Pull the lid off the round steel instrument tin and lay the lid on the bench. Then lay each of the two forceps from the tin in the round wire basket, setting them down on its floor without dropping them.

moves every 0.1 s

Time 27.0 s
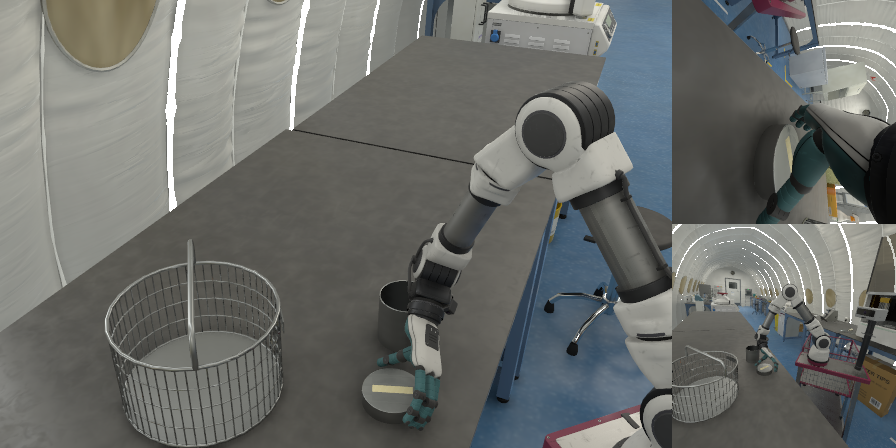C531 R531703451440577478533499406096t515469612i521624612m504623614r488624610e581578453

hold
hold
R510493500t500494494i500506495m500507495r500506495
R521487500
R533481499
R540477499m500501498
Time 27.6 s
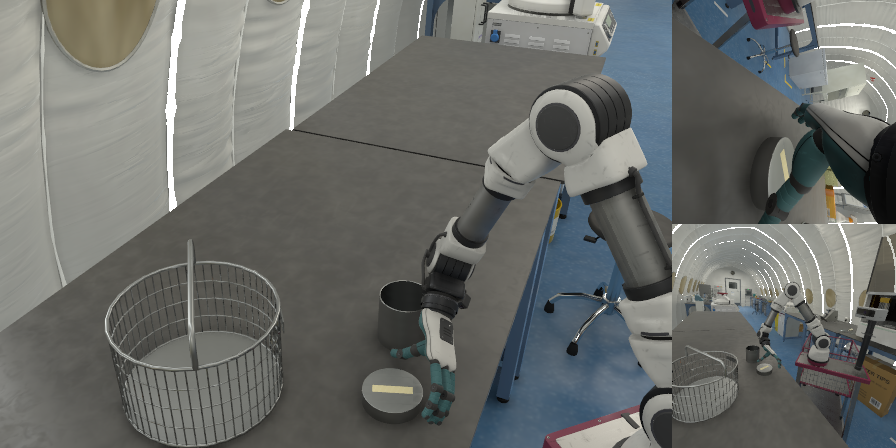C531 R539699451439577479533500406096t515464607i521629608m504630609r488630605e587574450

R545474499
R546474500500500501500
R546475505501501503500
R541479513501501506500
R528488523501503511500
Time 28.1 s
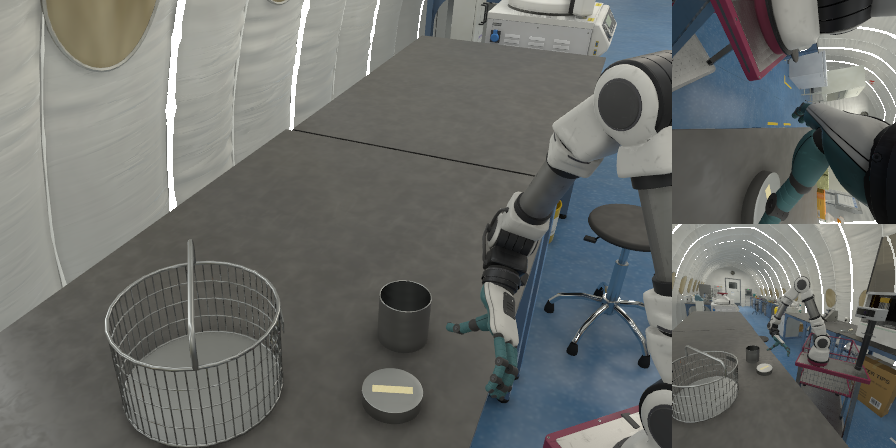C531 R563686454435573481531503405096t515464607i521630607m504630608r488631605e603564442

R513497531501504515500e513508524
R507502535501504517500
R506503534502505518500
R506502534502505518500
R505502534502505517500
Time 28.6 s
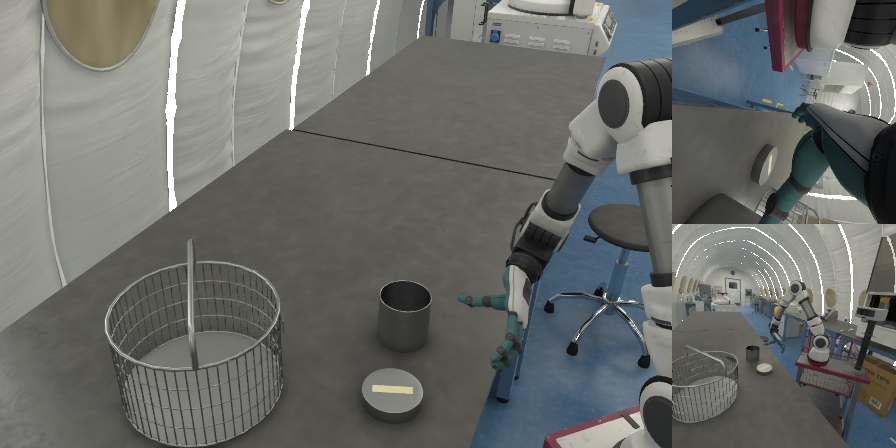C531 R566686473414549488521513403096t515464607i521630607m504630608r488631605e609571458

R504503534502505517500
R505503534502505517500
R505503532502505517500
R504502528501505515500
R503501520501504511500
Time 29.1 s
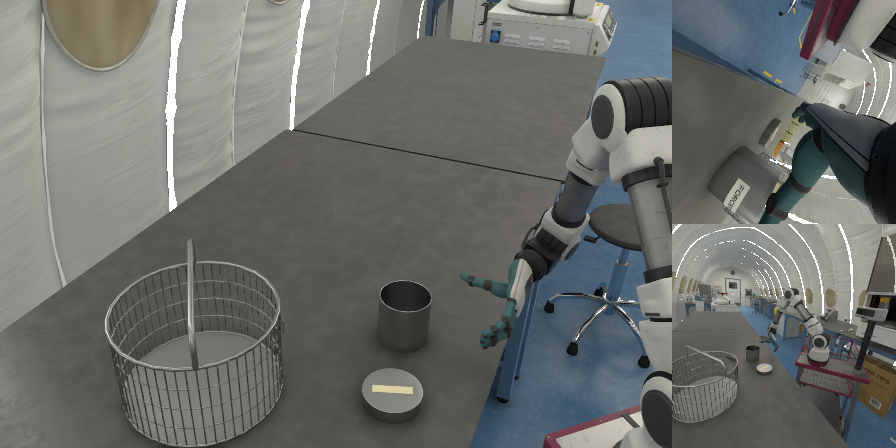C531 R567687491402521497507519402096t515464607i521630607m504630608r488631605e615583475

R502500514501502508500
R502499507501501504500
hold
hold
hold
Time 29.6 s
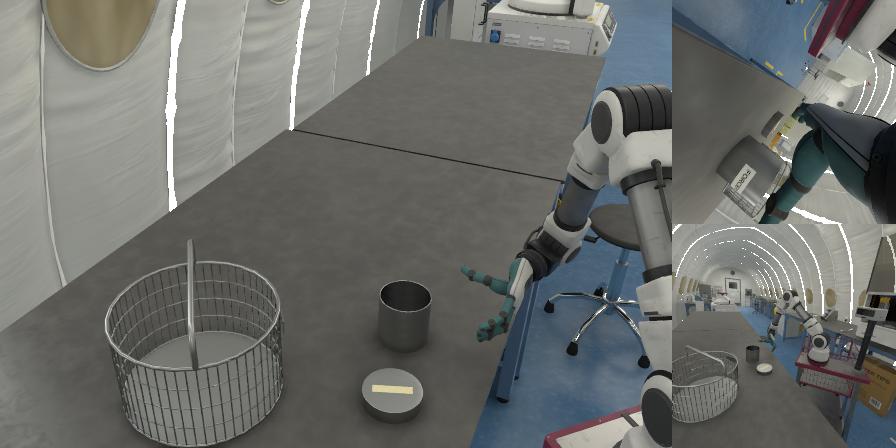C531 R567687496401514499503521402096t515464607i521630607m504630608r488631605e617586478

R492503499
R482508499
R473511500
R468512500
R467510500
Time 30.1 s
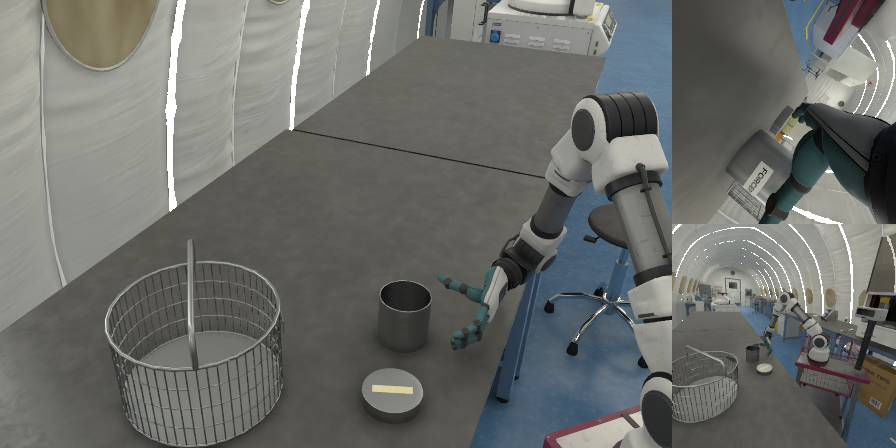C531 R554693496401514499504521402096t515464607i521630607m504630608r488631605e611590481

R470506500
R473503499
R475501499
R478499499
R484499500e495503501
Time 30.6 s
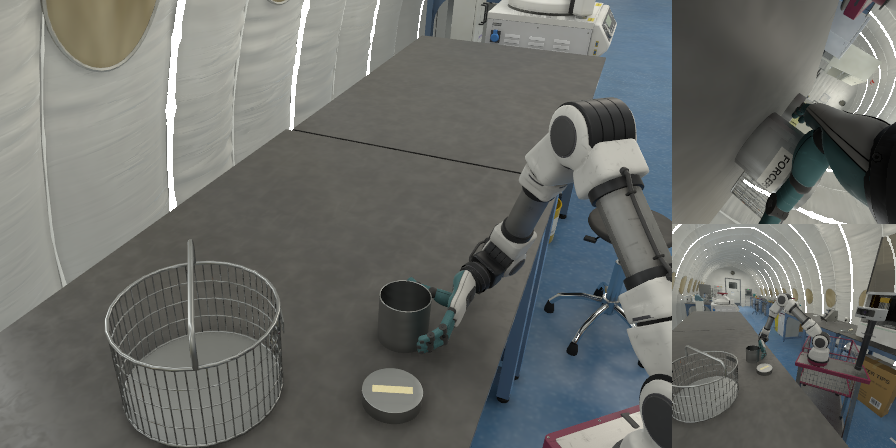C531 R539694495401514499504521402096t515464607i521630607m504630608r488631605e603593481

R491498500
R498498500
hold
Rt500504504i500495505m500495505r500495505
hold
Rt500504504i500494505m500495504r500494505
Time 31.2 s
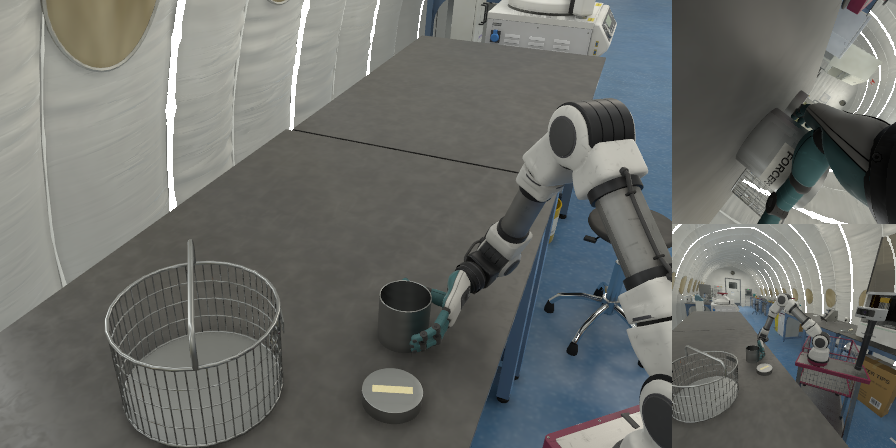C531 R538694496401514499504521402096t515466609i521626611m504627612r488627608e603593481

Rt500504503i500493505m500495504r500494505
Ri500493505m500495504r500494504
Rt500503502i500494504m500495504r500494504
Rt500503502i500494504m500495504r500494504
Rt500503502i500495503m500495503r500495504
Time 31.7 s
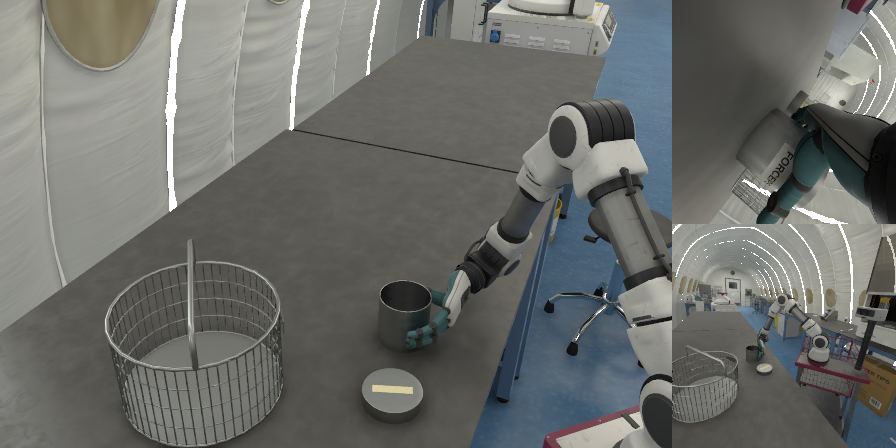C531 R538694496401514499503521402096t515471613i521617617m504619617r488618615e603593481

Rt500503502i500495503m500495503r500495503
Rt500504503i500495503m500495503r500494503
Rt500505503m500495503r500494503
Rt500505503i500501500m500496503
Rt500505503i500502499m500495503r500496502
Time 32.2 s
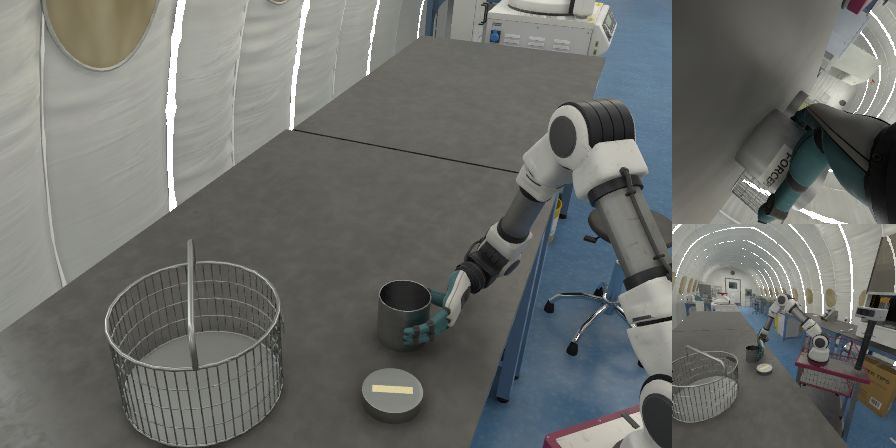C531 R538694495401514499504521402096t515478618i521612621m504612622r488610620e603593481

Rt500504503m500495503r500496502
Rt500504502m500495502r500496502
Rt500507503m500495501r499496501
Rt500507503m500495501r499494500
Rm499500500
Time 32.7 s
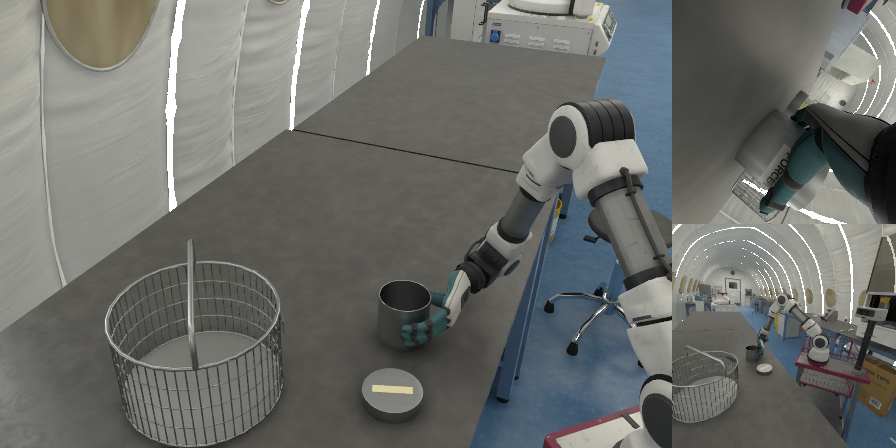C531 R538694495401514499504521402096t515486622i521614620m504606625r487603622e603593481

Rm500501500r500495500
Rt500503502r500495500
Rt500503501m500501500r500499500
Rt500499500
Rt500511503i500493503m500496501r500504500
